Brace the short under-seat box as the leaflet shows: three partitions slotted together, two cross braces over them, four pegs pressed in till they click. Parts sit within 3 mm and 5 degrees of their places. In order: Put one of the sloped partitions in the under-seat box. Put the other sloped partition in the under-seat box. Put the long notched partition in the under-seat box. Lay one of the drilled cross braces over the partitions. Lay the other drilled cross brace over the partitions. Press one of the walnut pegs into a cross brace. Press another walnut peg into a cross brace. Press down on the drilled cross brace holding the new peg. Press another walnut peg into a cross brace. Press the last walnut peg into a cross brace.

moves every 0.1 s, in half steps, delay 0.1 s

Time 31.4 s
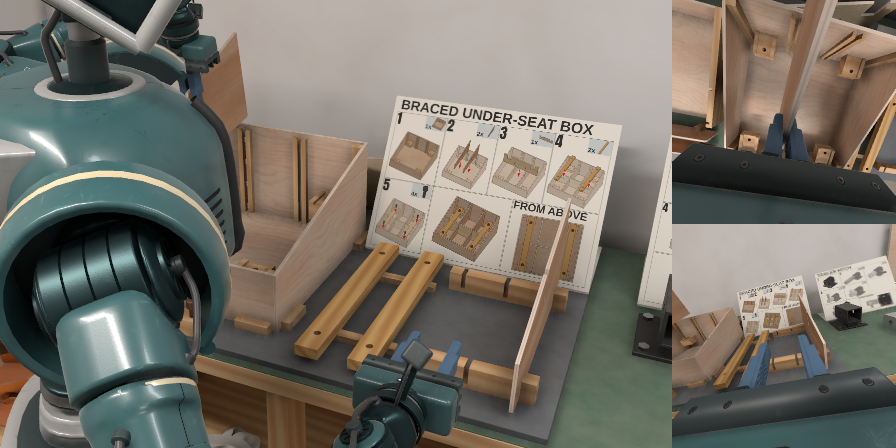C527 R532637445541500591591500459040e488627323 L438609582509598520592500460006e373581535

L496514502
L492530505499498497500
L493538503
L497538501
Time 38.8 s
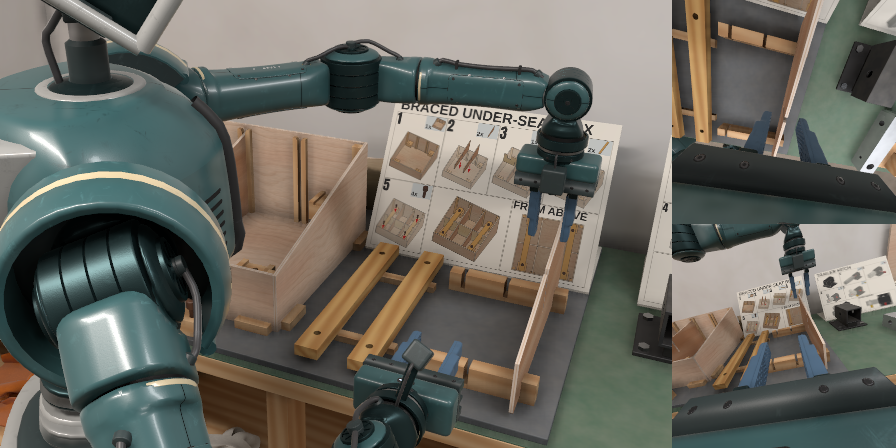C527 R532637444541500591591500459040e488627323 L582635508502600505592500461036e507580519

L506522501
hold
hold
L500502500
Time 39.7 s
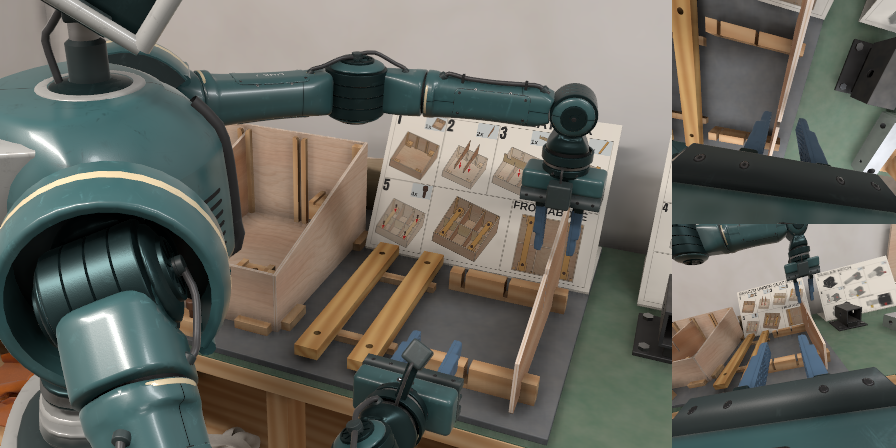C527 R532637445541500591591500459040e488627323 L582638508502600505592500460036e507581518

L496552507
L499564502
L501560498
L500546500
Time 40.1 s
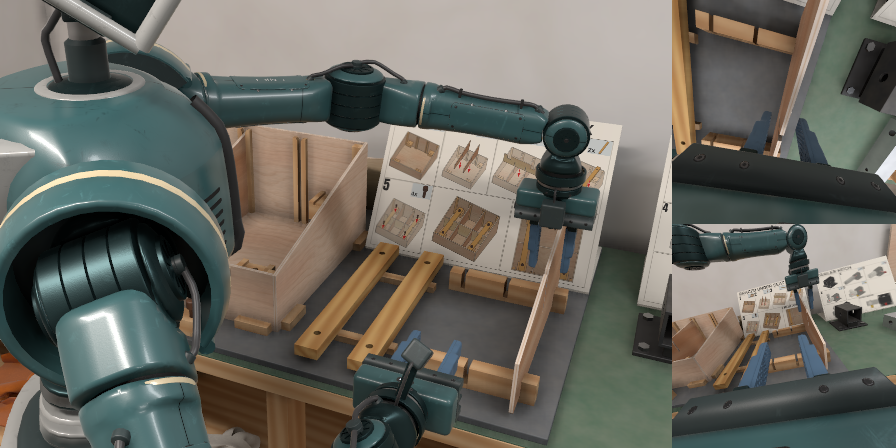C527 R532637445541500591591500459040e488627323 L582650509503600504592499461036e507587518

L500526500
hold
hold
hold
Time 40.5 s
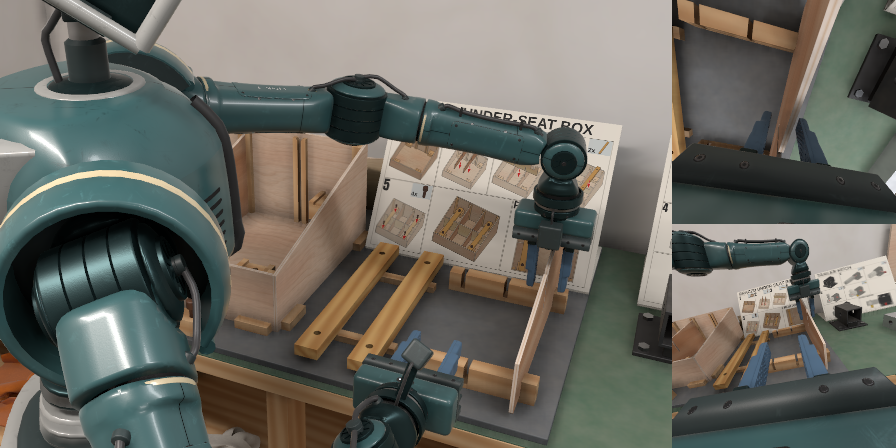C527 R532637445541500591591500459040e488627323 L582655509503600504592499461036e507589518

hold
L500500500500500500464
hold
L500500500
hold
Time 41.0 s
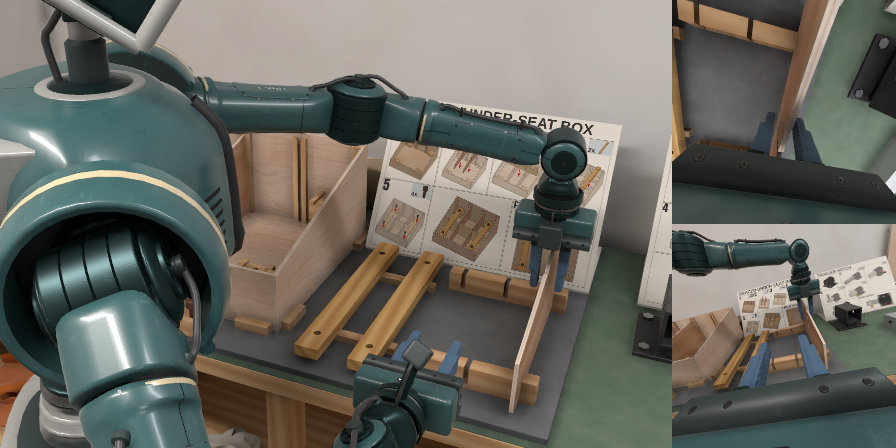C527 R532637445541500591591500459040e488627323 L582654509503600504592499461017e507589518

hold
hold
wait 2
L500498500
L500482500
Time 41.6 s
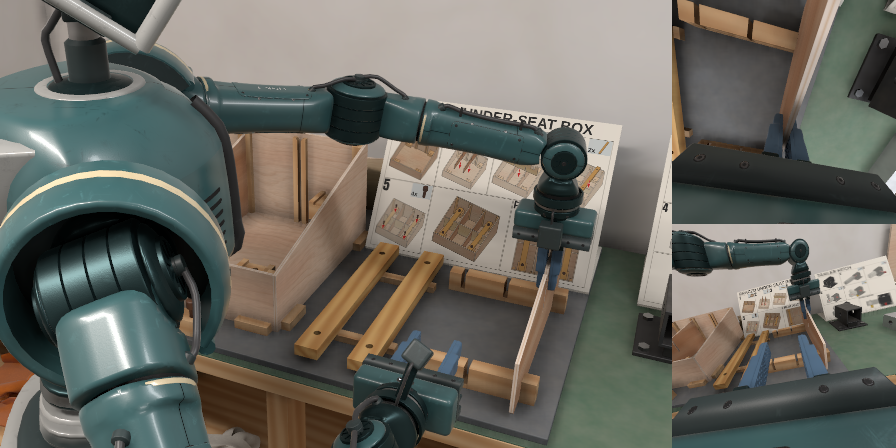C527 R532637445541500591591500459040e488627323 L582654509503600504592499461006e507589518

L500462500
L501442498
L498430499
L488420504502500501500e493454524
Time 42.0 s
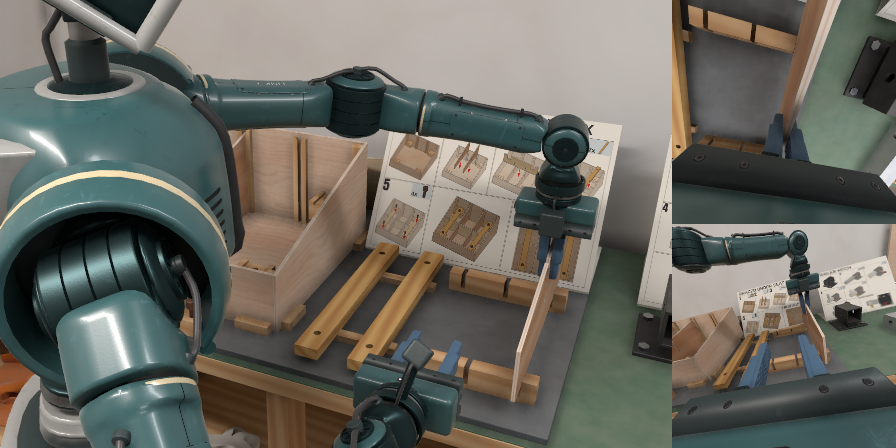C527 R532637445541500591591500459040e488627323 L582646509503600504592499461006e507584520

L473416514e481452542
L444432527503500499500e459460576
L420454540504500498500e438472598
L406466546505500499500e427478596
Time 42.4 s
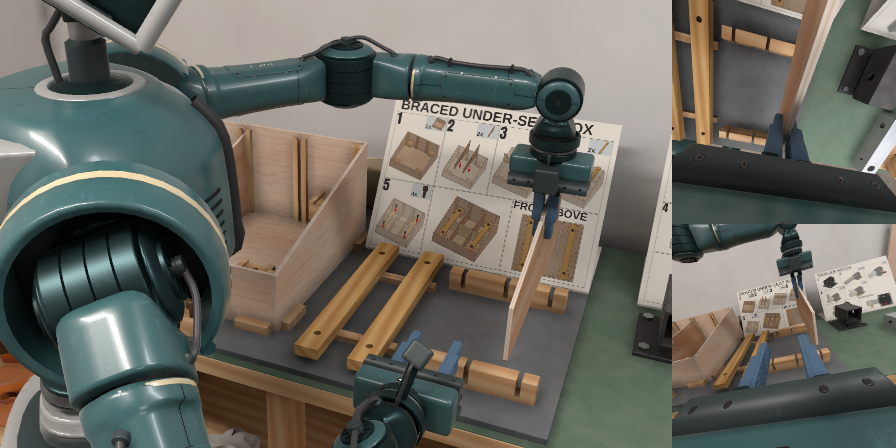C527 R532637445541500591591500459040e488627323 L574631512504600506592499461006e498576534

L404468547504500500500e426480584
L405468545504500500500
L406468546505500499500
L405468548505500499500
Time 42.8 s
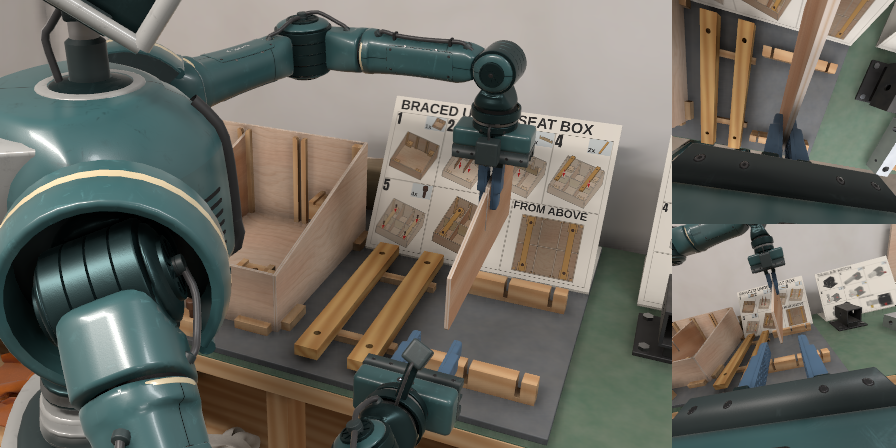C527 R532637445541500591591500459040e488627323 L554624522505599510592499461006e482572551

L405468548505500499500
L406468546505500499500
L407466544505500499500
L406468546505500499500
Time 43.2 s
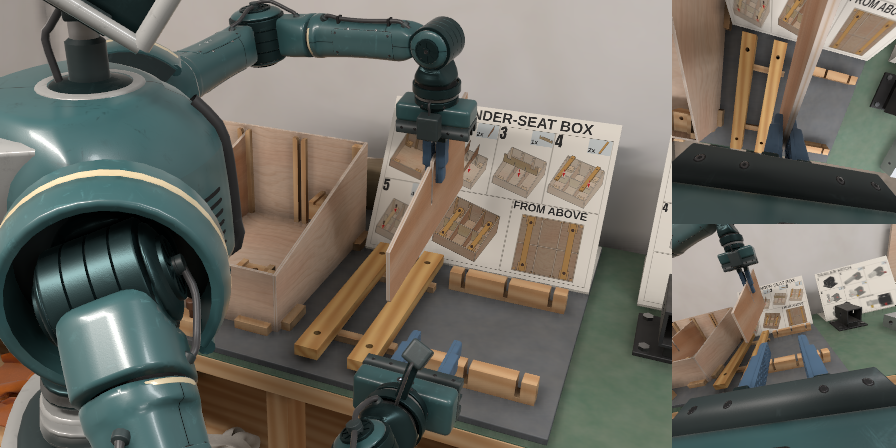C527 R532637445541500591591500459040e488627323 L534618531507599514592499461006e463571561

L408470547505500499500
L406472551504500500500
L406474551504500500500
L405480552
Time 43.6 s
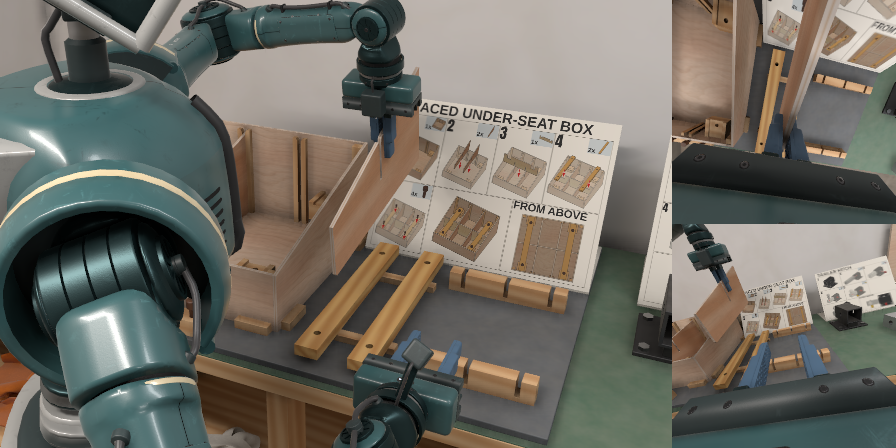C527 R532637445541500591591500459040e488627323 L515612541508598518592499461006e442574566

L407486553503500499500
L407492556
L406496558
L409500557e398538475
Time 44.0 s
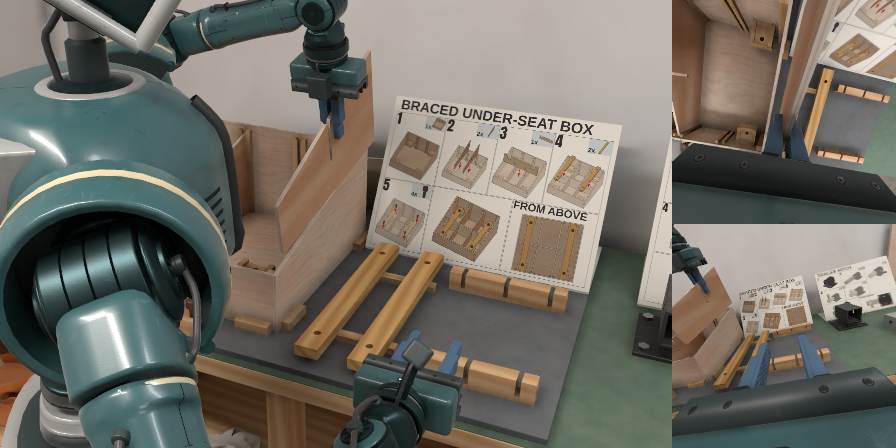C527 R532637445541500591591500459040e488627323 L495609553509598519592499460006e420579565

L409500557e403542471
L410500555e411532465
L414500553e412516460
L432502543e429498464
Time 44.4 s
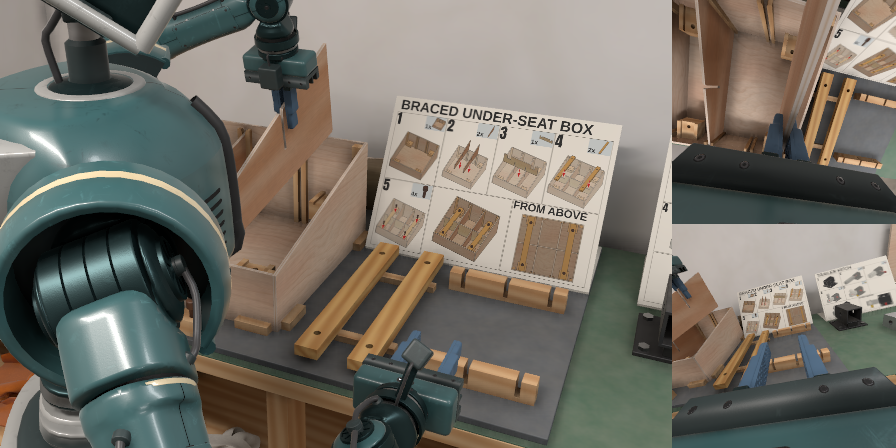C527 R532637445541500591591500459040e488627323 L476610565509598519592499460006e400585557

L451500531e449490472
L472498518e471484482
L488498509e486488492
L496500502e493490496
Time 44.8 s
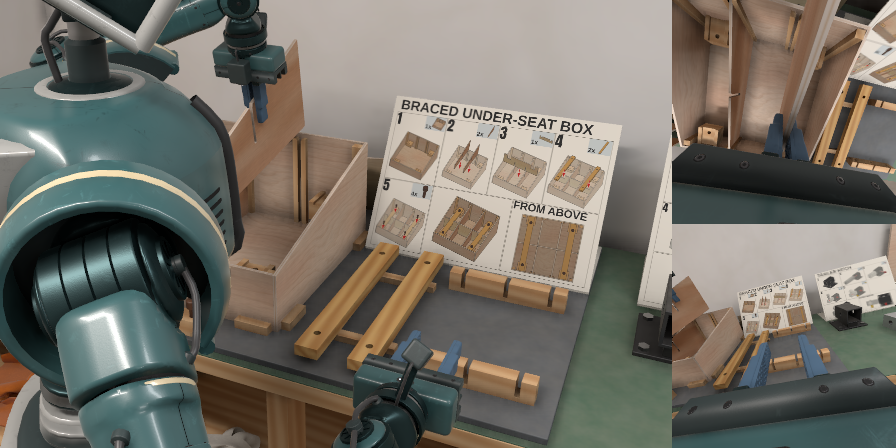C527 R532637445541500591591500459040e488627323 L467610570509598519592500460006e392583553

Le495490497
hold
hold
L500498500
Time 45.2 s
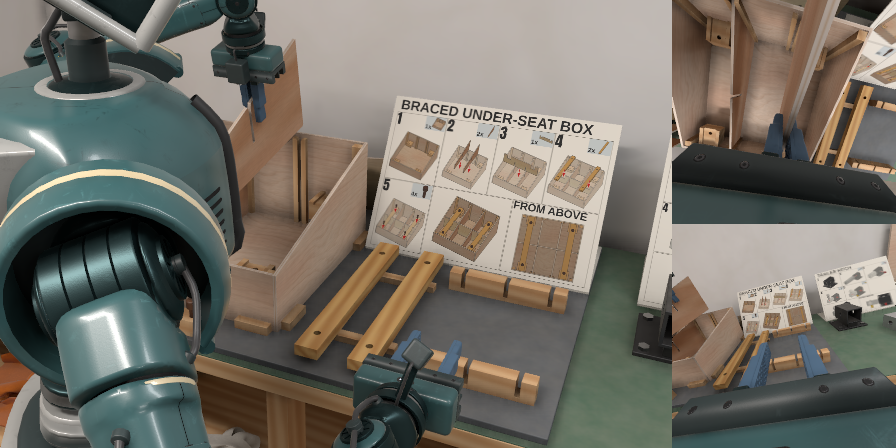C527 R532637445541500591591500459040e488627323 L466610571509598520592500461006e392582553

hold
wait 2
L496516502e488490493
L495530504500498500500e481482489
L495536504
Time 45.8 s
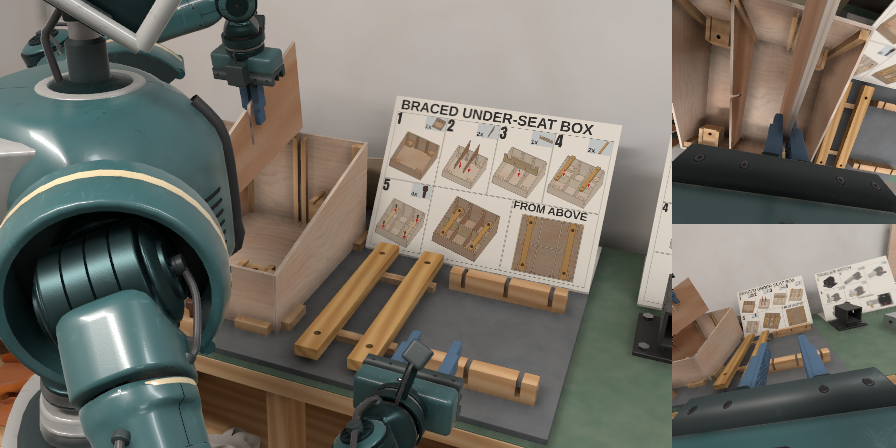C527 R532637445541500591591500459040e488627323 L466612571509598520592500461006e391581552

L499536502
L500536500
L500536500
L500536500
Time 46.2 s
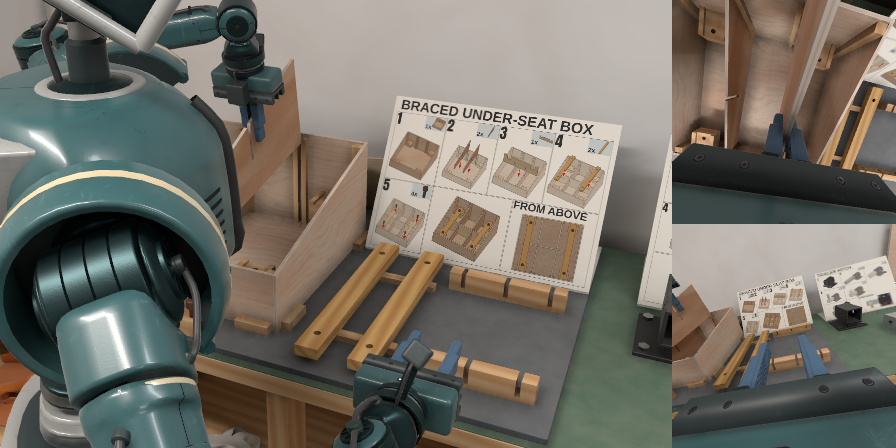C527 R532637445541500591591500459040e488627323 L466621571508598520592500461006e388579550

L501536503498500499500
L501536505495500501500
L504534509491500504500
L506532509487500506500
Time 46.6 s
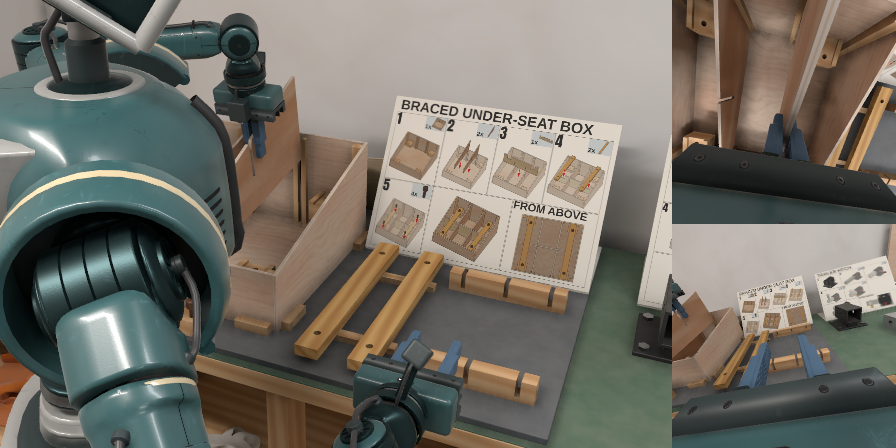C527 R532637445541500591591500459040e488627323 L466628572508598517592499461006e388579550

L505532510484500507500
L505532510485500505500
L504530509485500505500
L502518504e511508509
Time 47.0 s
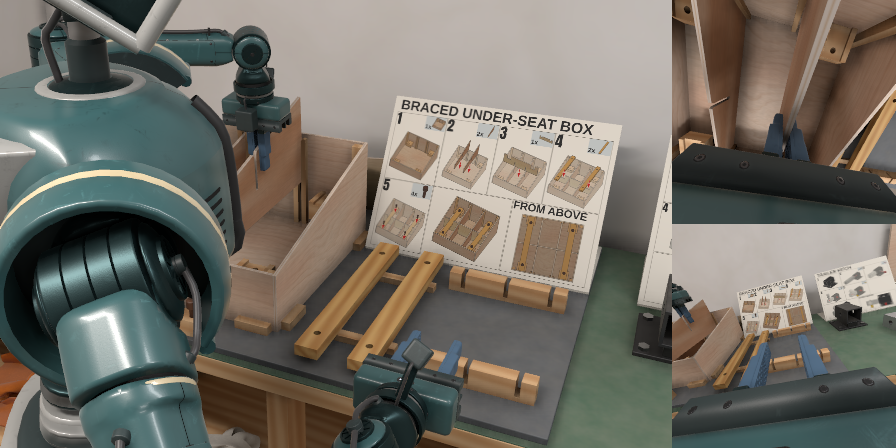C527 R532637445541500591591500459040e488627323 L467635575503600507592499461006e392578553

L502506501
hold
hold
hold
L500518500
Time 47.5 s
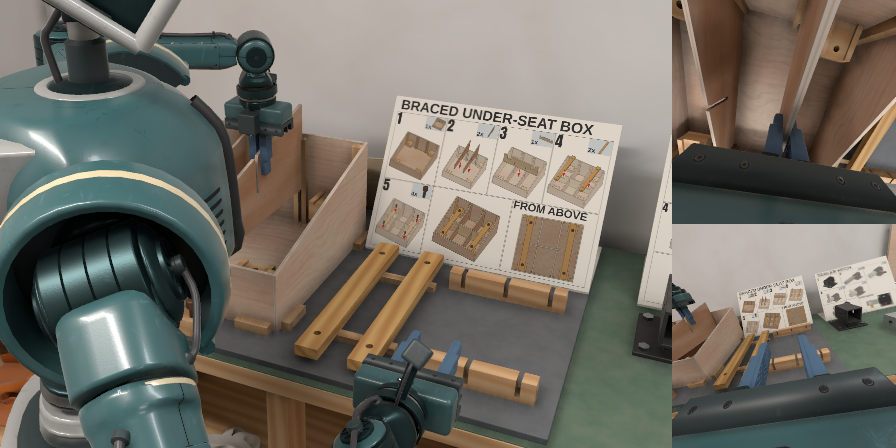C527 R532637445541500591591500459040e488627323 L467636575502600504592499461006e394579554

L500538500
L500552500
L500554500
L500554500
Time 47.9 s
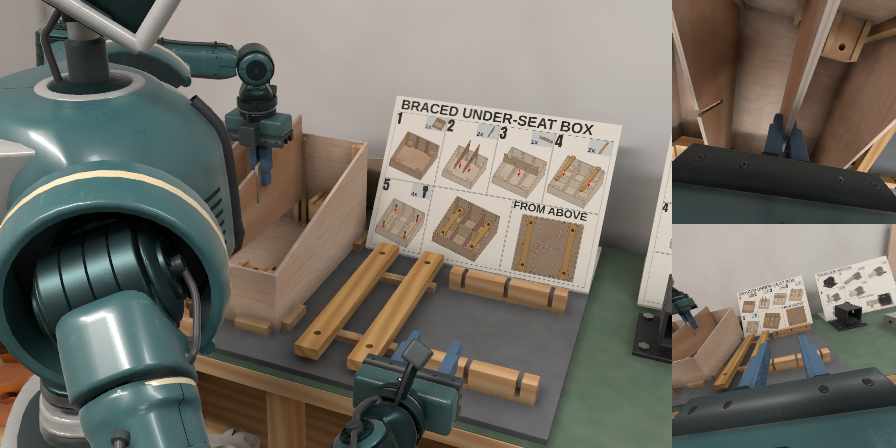C527 R532637445541500591591500459040e488627323 L467643575503600504592499461006e394578554

L500550500
L500540500
L500528500
L500514500
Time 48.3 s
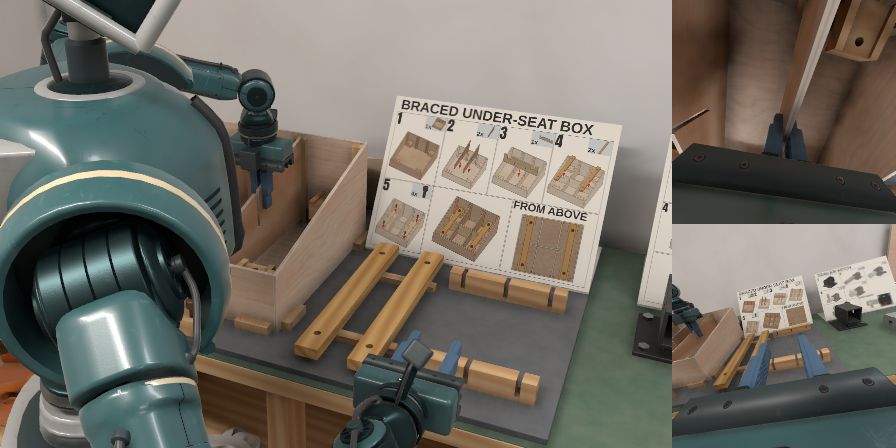C527 R532637445541500591591500459040e488627323 L468654575503600504592499461006e396578556

hold
hold
hold
hold
L500502500500500500530
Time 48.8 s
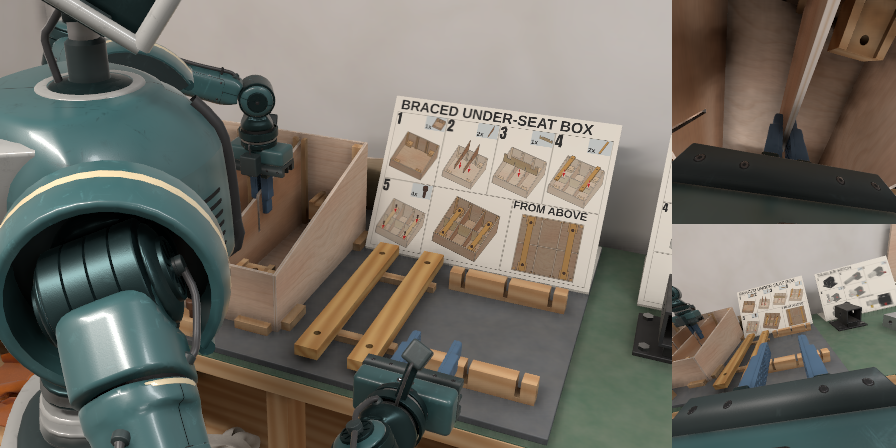C527 R532637445541500591591500459040e488627323 L468655575503600504592499461006e397578556

hold
hold
hold
hold
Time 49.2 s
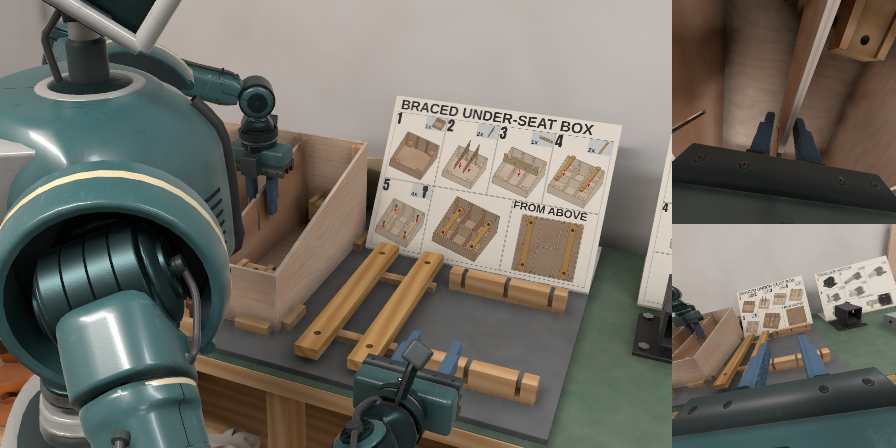C527 R532637445541500591591500459040e488627323 L468656575503600504592499461036e397578556

hold
L500486500
L500464500e490506494
L501436503e486508492
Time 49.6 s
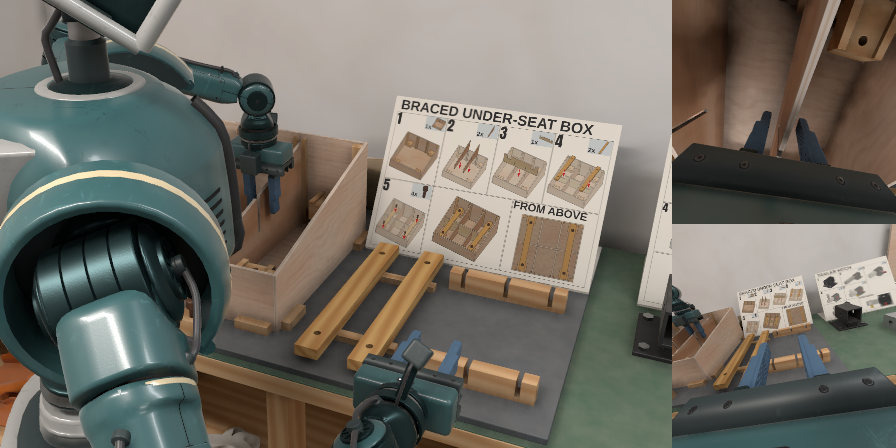C527 R532637445541500591591500459040e488627323 L468652575503600504592499461036e396578555

L501414505500502500500e489504491
L504408521501512503500
L508418545501524503500
L512440561501532503500
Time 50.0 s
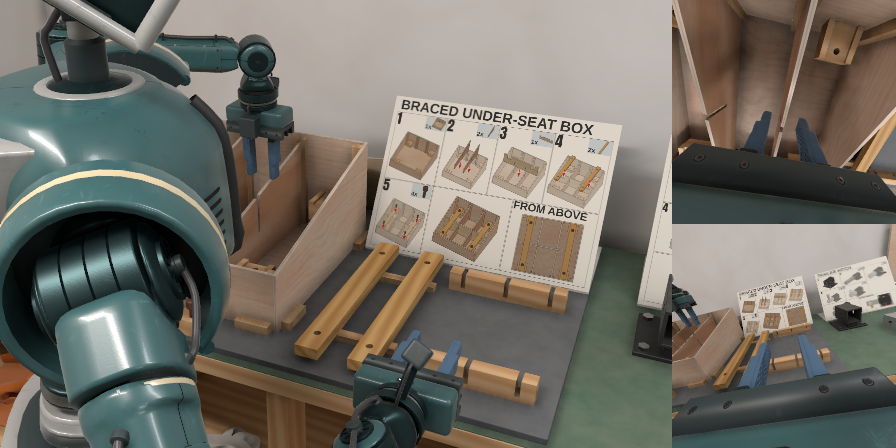C527 R532637445541500591591500459040e488627323 L468636578502600505590500456036e395579555

L514462569501538503500
L514476574501540503500
L513480576501540503500
L514482574501538503500
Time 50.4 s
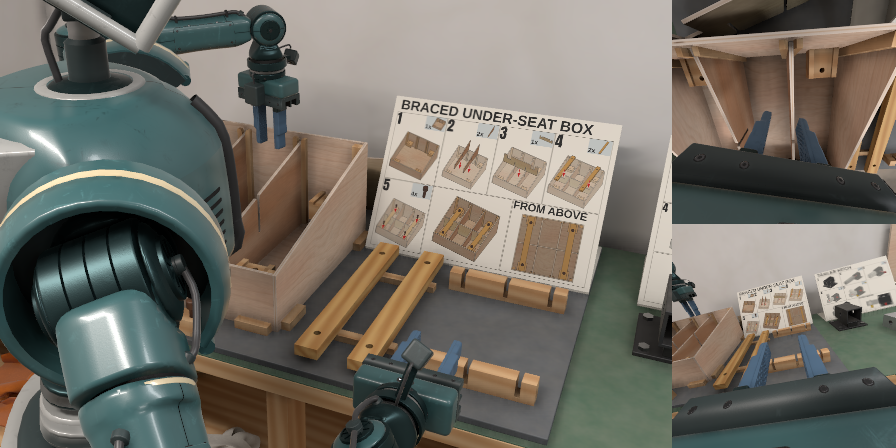C527 R532637445541500591591500459040e488627323 L471628593502600504575501433036e401578558

L514484574502538501500
L514484574503540502500
L514482574503540502500
L514482574503540502500
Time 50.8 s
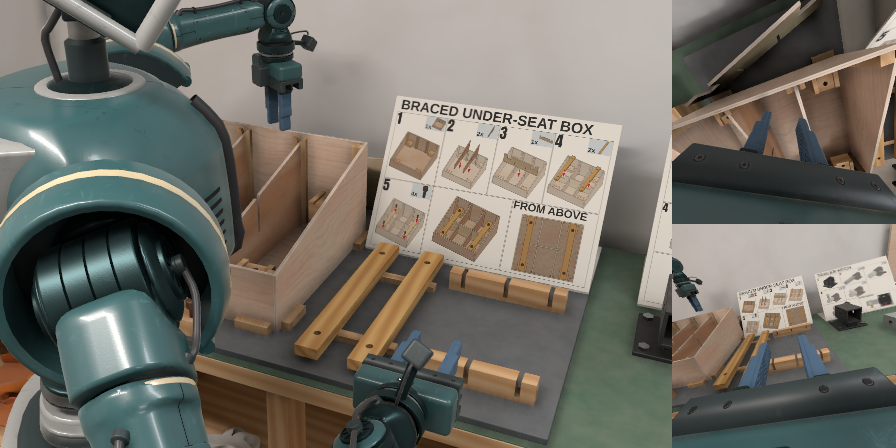C527 R532637445541500591591500459040e488627323 L474624610502600504550503413036e414578563

L513484576502540504500
L514488574502540504500
L514496569502540501500
L512514561502540501500
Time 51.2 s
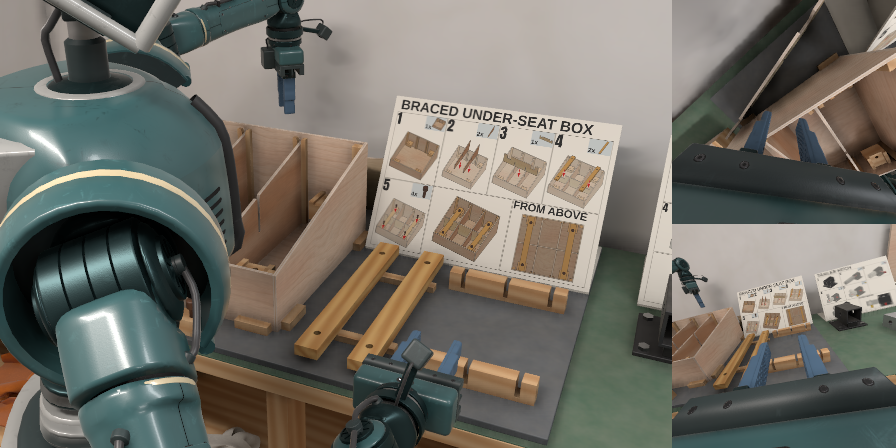C527 R532637445541500591591500459040e488627323 L476622623501600504526503404036e425578566

L508540552503538502500
L506564536503536502500
L503582523503530502500
L500584512503524502500
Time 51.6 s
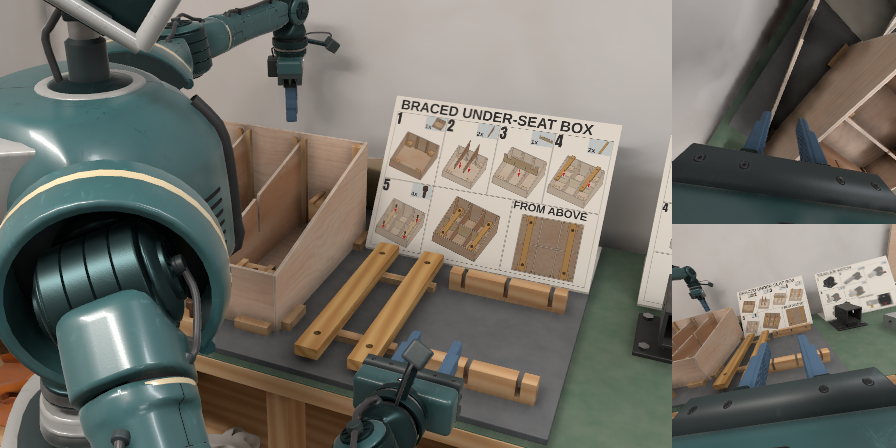C527 R532637445541500591591500459040e488627323 L478631633501600504500504400036e438580566

L499574506502520501500
L501550503500514500500
L502522501
hold
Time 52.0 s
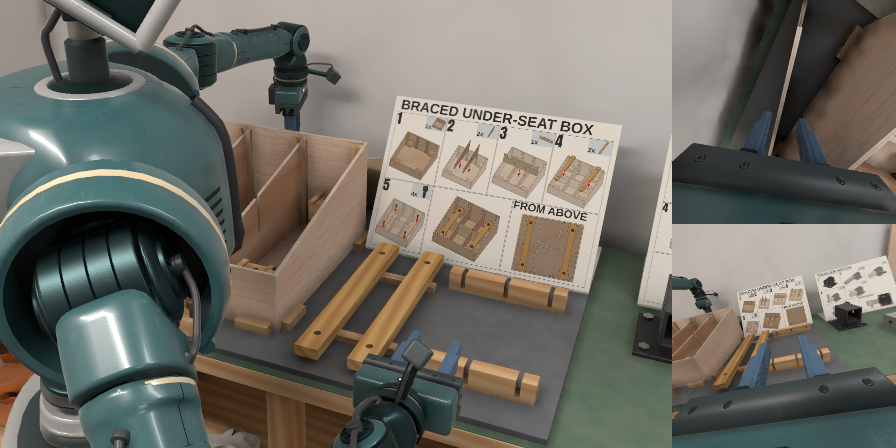C527 R532637445541500591591500459040e488627323 L478645634501600504487505401036e441584566

hold
hold
hold
L499514506503500499500
L497530510504498500500
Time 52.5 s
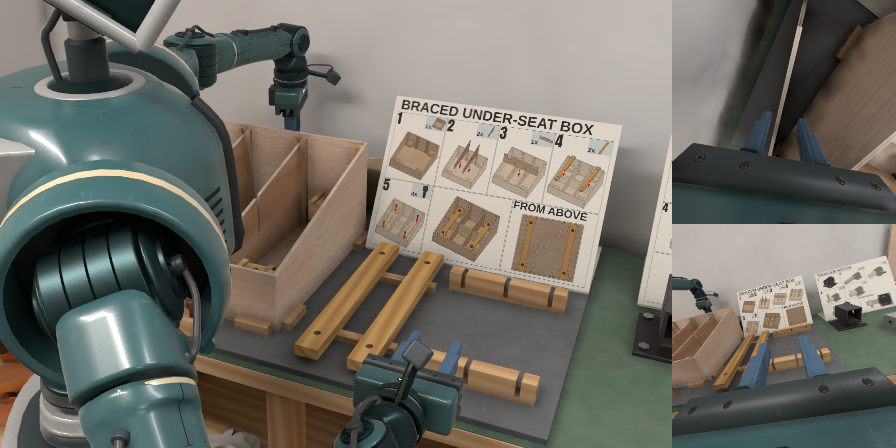C527 R532637445541500591591500459040e488627323 L478645634501600505487506401036e441584566

L498546508
L501554505
L500552504
L501542503
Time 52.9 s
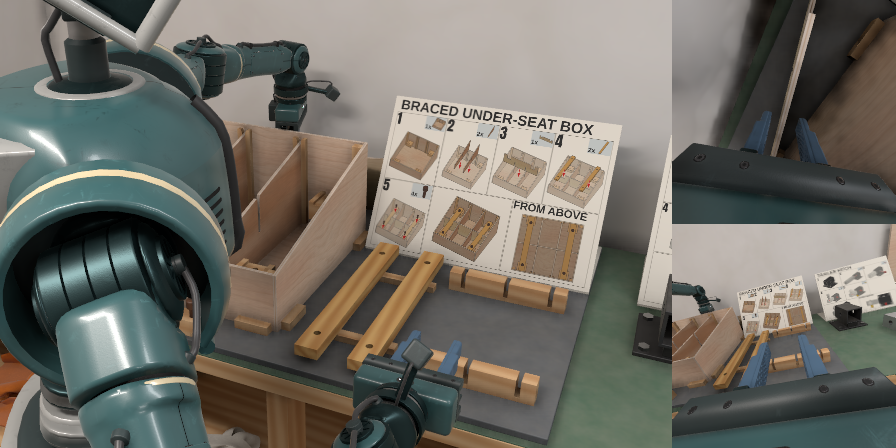C527 R532637445541500591591500459040e488627323 L478655635501600507488507401036e444587565

L499522502
hold
L500500500
hold
hold
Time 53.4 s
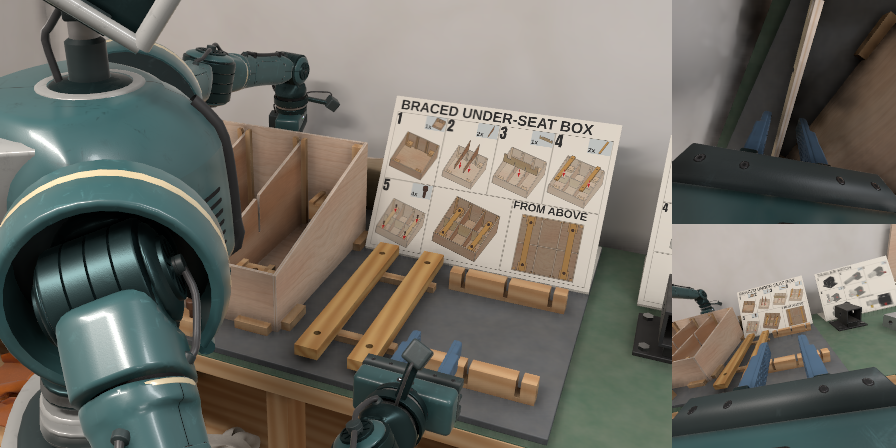C527 R532637445541500591591500459040e488627323 L477659636501600507488507401036e447590565

L500500500500500500464
hold
hold
hold
hold
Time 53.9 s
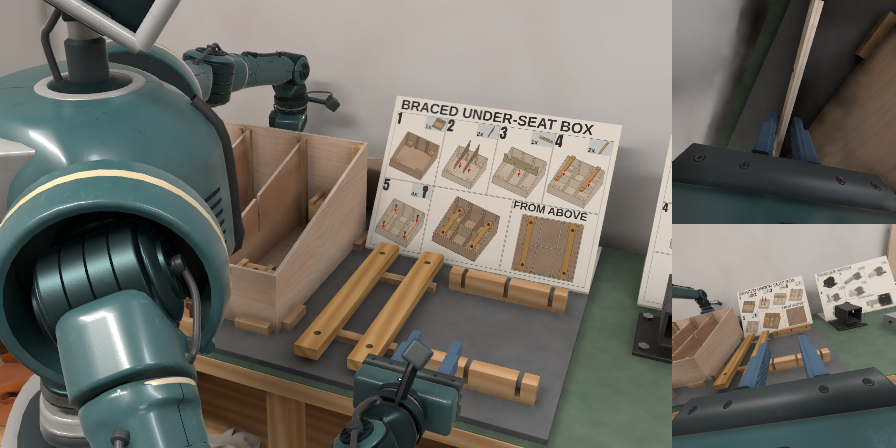C527 R532637445541500591591500459040e488627323 L478659636501600507488507401011e447590565

hold
hold
hold
L500498500
L500482500
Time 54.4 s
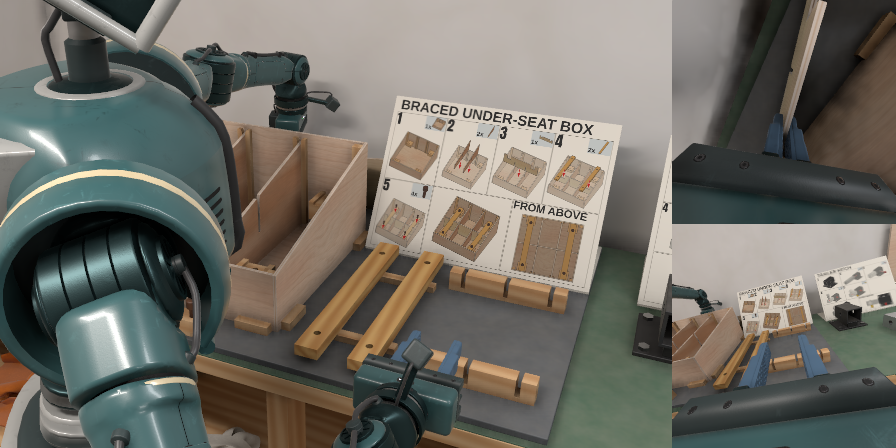C527 R532637445541500591591500459040e488627323 L477659636501600507488507401006e447590565

L499464497
L499444497503502499500
L499432495503506499500
L497414493503510499500
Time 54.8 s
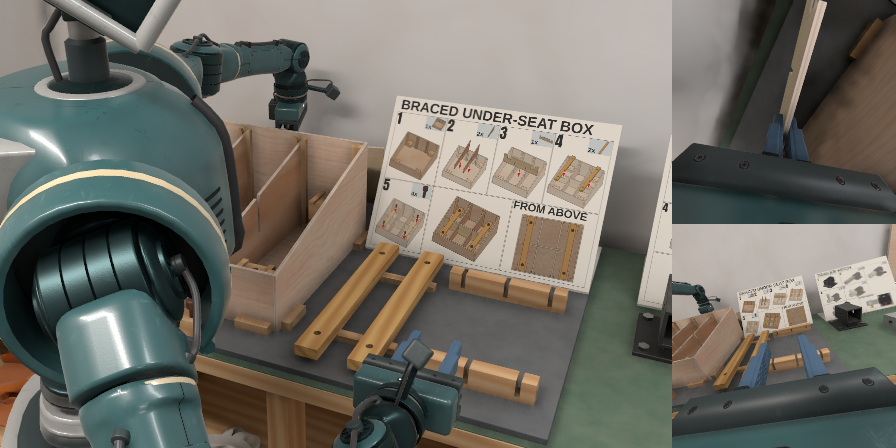C527 R532637445541500591591500459040e488627323 L477650635501600508487508401006e443587566

L498402492505512499500
L498394492507514500500
L498394492507514500500
L498396492505514499500
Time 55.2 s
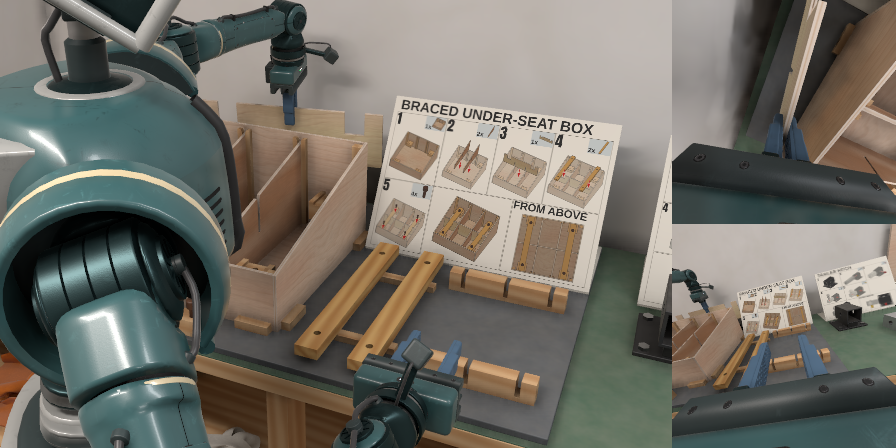C527 R532637445541500591591500459040e488627323 L477627633502599512477512404006e432580566

L496396491505514499500
L495398485506514501500
L491404473504514500500
L480432448501512503500
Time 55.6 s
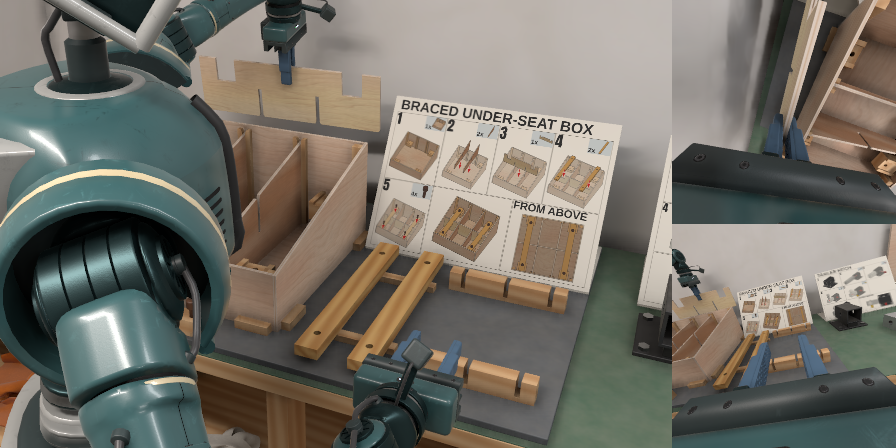C527 R532637445541500591591500459040e488627323 L476608631503599516468516407006e430578566

L467464424496508502500
L460498408493504503500
L459518402491502504500e409504480
L458528400490502505500e417510475
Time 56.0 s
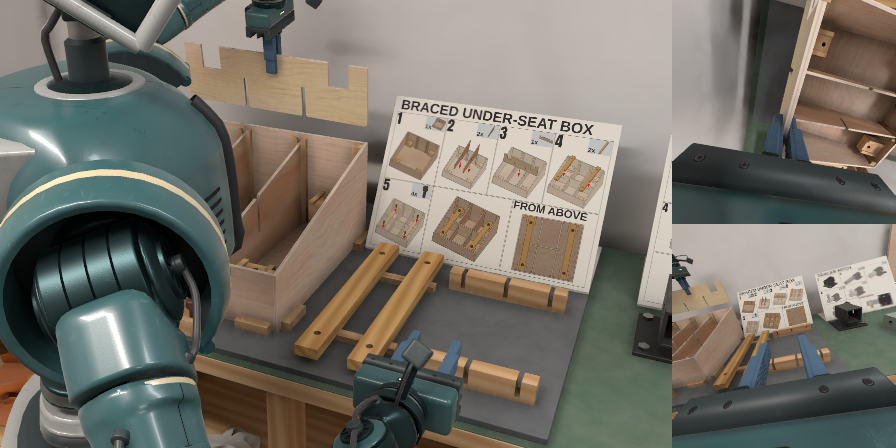C527 R532637445541500591591500459040e488627323 L468603612502599514463513408006e412577563

L460528401488502504500e423504469
L460528401489502503500e422482462
L459528402489500503500e423468458
L459526402490500505500e429464455
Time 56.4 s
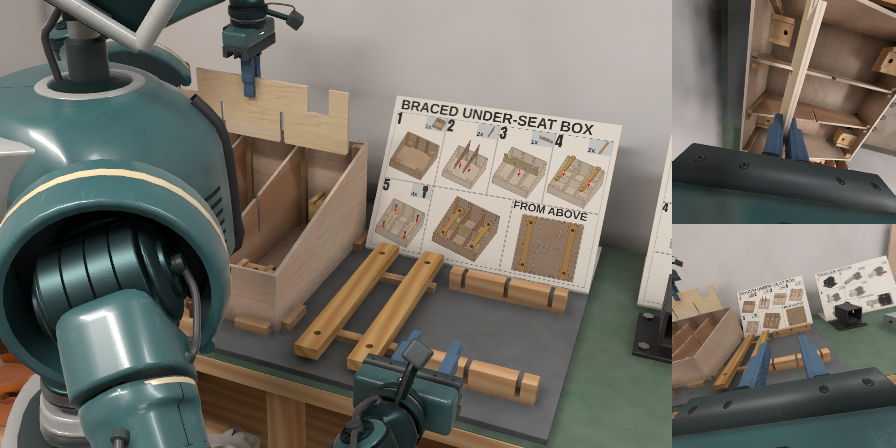C527 R532637445541500591591500459040e488628323 L459608592499600508462507408006e396575555

L461524406489502503500e437460453
L470520426491502504500e455472463
L479514445e473482474
L488510469495500501500e487494487
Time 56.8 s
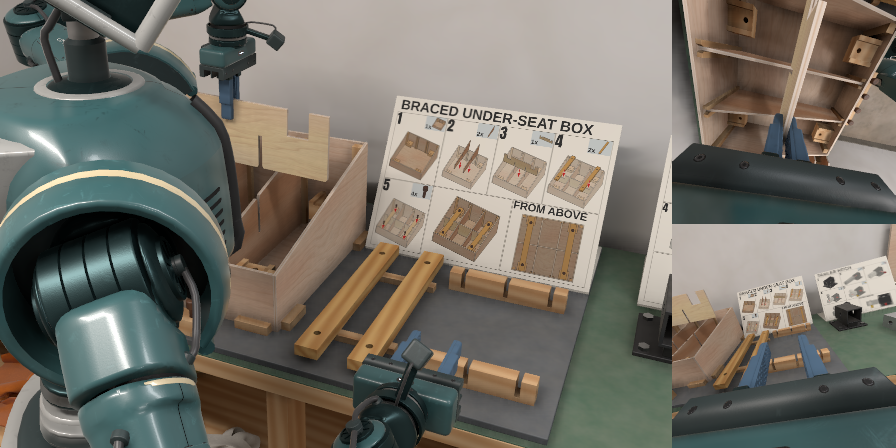C527 R532637445541500591591500459040e488627323 L453612577497600503460501408006e386569547

L495504485
hold
L499500497
hold
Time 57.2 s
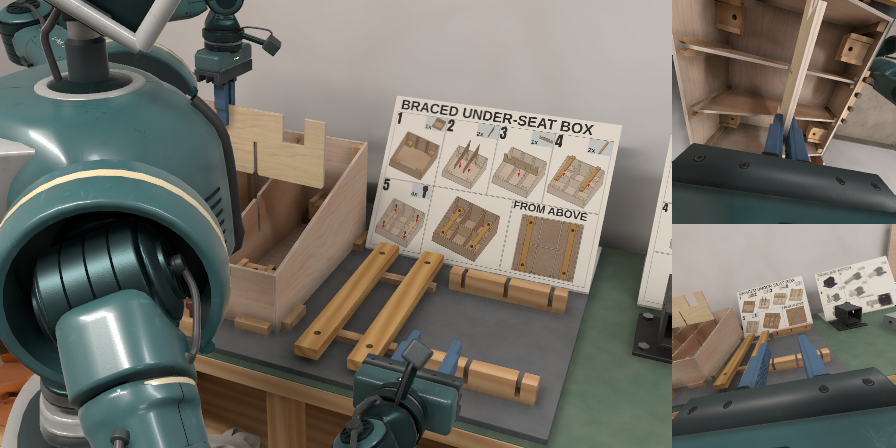C527 R532637445541500591591500459040e488627323 L452613575497600501460500408006e385569547

hold
L500500500
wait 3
L495516504502498501500
L492534509
L494540506
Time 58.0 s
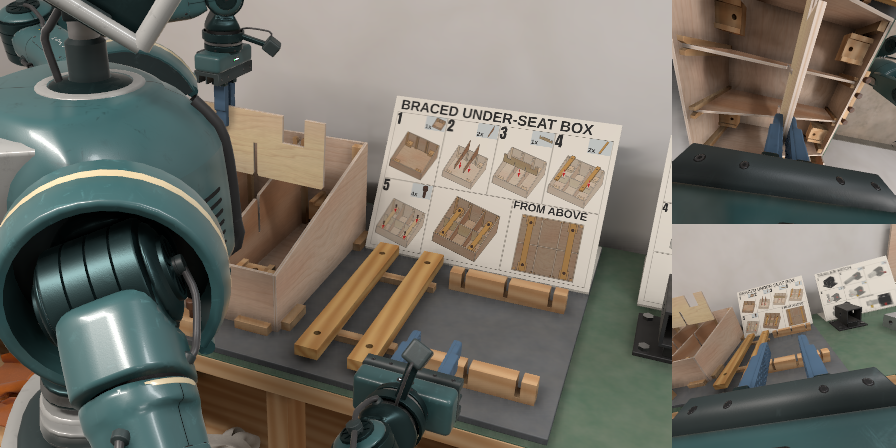C527 R532637445541500591591500459040e488627323 L451616575496600502461500408006e384569546

L499532502
L504522498
L504514498
L504514498
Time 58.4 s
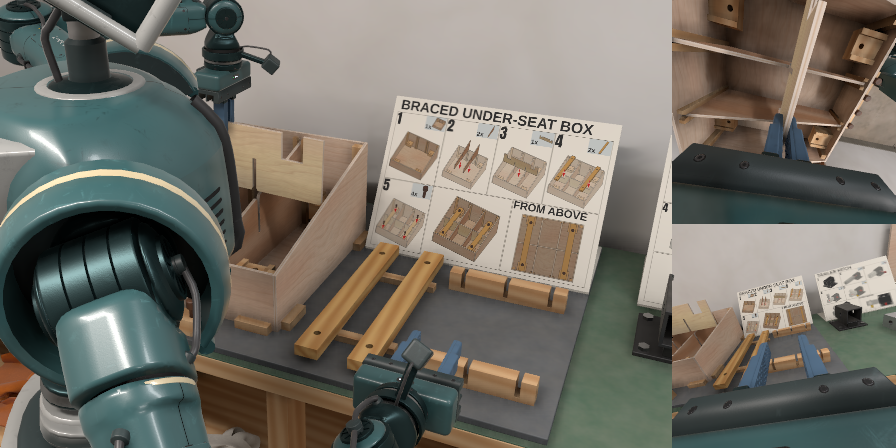C527 R532637445541500591591500459040e488627323 L451622576496600502461500408006e384569546

L501516498
L497518501499500497500
L495518501498500496500
L496518502499500495500
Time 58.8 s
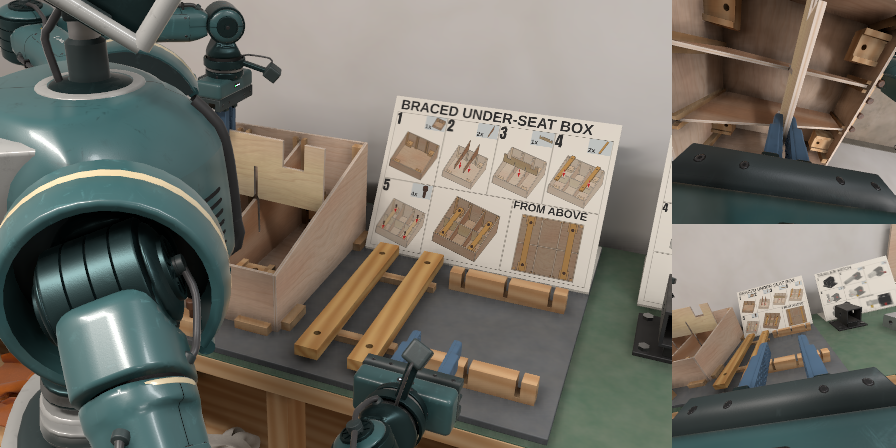C527 R532637445541500591591500459040e488627323 L451626576498600502461500408006e384569545

L496518502
L497512501499500497500
L500504500
hold
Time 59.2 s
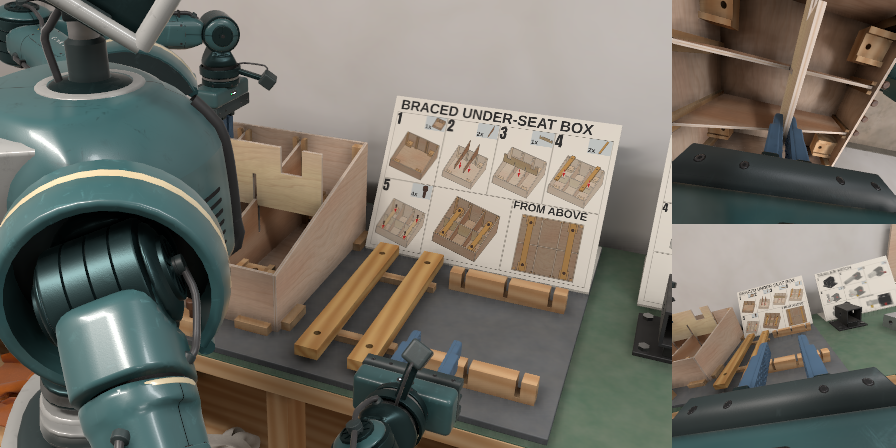C527 R532637445541500591591500459040e488627323 L451629576500600501461501408006e383569545

hold
hold
L500518500
L500538500e501510503
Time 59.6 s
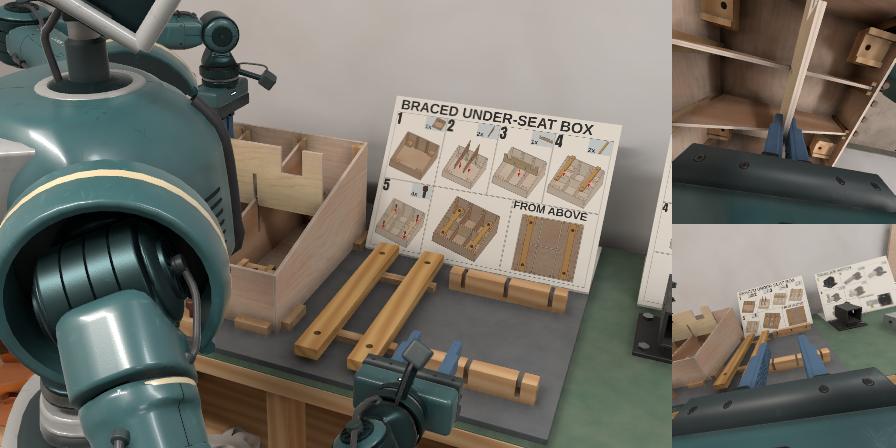C527 R532637445541500591591500459040e488627323 L451630576500600501461501408006e383569545

L500552500
L500554500
L500548500
L500540500
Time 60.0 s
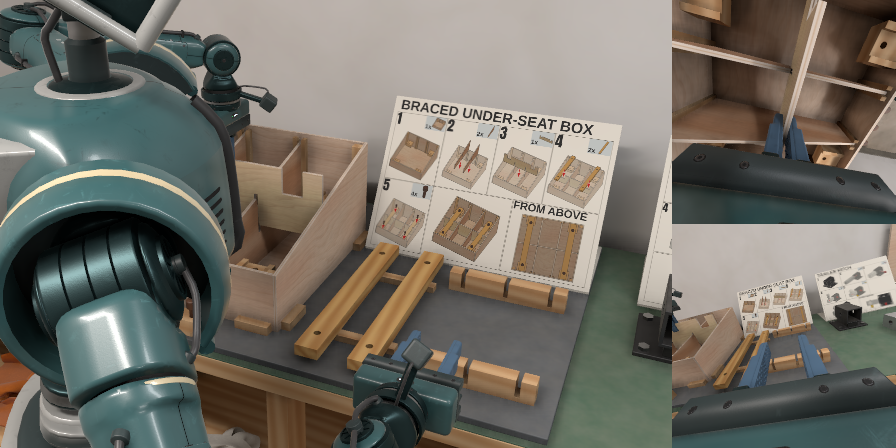C527 R532637445541500591591500459040e488627323 L451640576500600501461500408006e384571546

L501542498
L498546499
L498550499
L500550500e508510510
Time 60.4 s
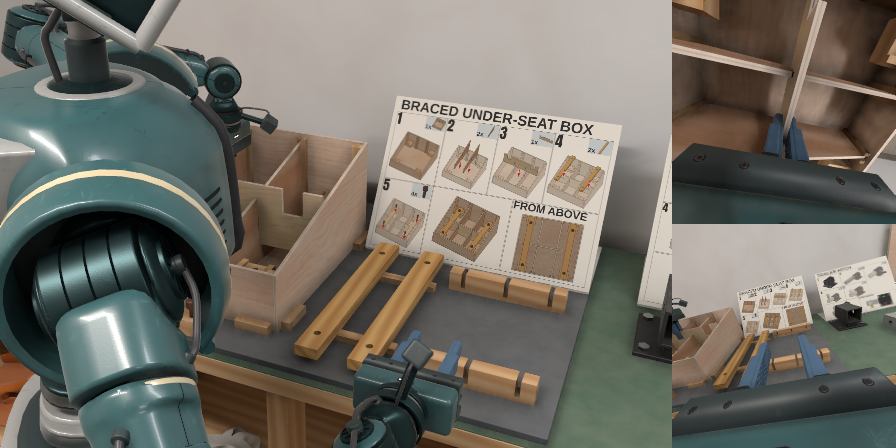C527 R532637445541500591591500459040e488627323 L451650576500600501461500408006e385571547

L501542498
L500528500
L498514499
L500504500
